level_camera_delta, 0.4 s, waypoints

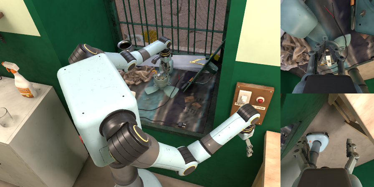R 325 1094 636, 0 100 0, 43 0 -90, 104. L 29 1209 1306, 1 100 1, 54 0 -84, 10. Camera 1342, -9 73 67, 99 12 0

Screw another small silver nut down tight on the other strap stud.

R500500500 L502501495500567500499
